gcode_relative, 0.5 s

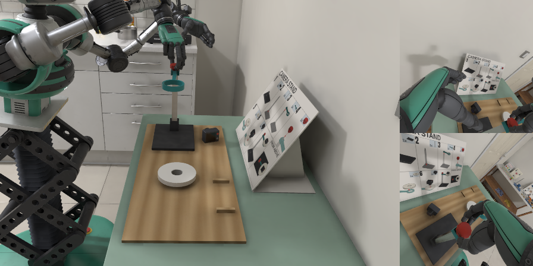R 479 80 278, 0 1 -100, 45 -89 0, 34, tips 14 21 124, 24 69 126, 6 70 126, -10 43 56, -22 41 51. L 556 264 330, -2 -89 -46, -100 0 5, 96, tips 15 12 123, 21 -106 124, 4 -106 125, -13 -107 122, -28 -104 102. Base. Camera 508 -1166 622, 5 90 -44, 100 -3 5

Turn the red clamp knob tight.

T1 G91 G1 X-0.2 Y-0.4 Z-0.3 A0.3 B-0.1 C51.8 S46.8
T1 M100 (thumb) 0.0 -7.2 0.1
T1 M100 (index) 0.1 7.8 0.1
T1 M100 (middle) 0.0 6.6 0.1
T1 M100 (ring) 0.1 -2.5 6.0
T1 M100 (little) -0.2 -0.7 3.8
